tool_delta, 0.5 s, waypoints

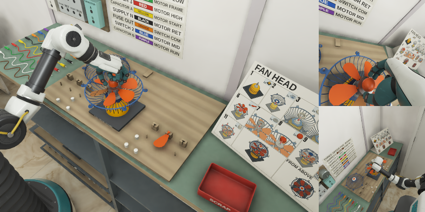R -157 565 658, 0 100 2, 97 0 25, 39, tips 15 20 124, 23 74 125, 6 74 125, -10 41 65, -21 39 59. Base. Camera 731, 1 72 69, 100 -1 0

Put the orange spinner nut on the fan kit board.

R502500502500498579488t501504500i500492500m500492500r500500501l500500500 B500501500
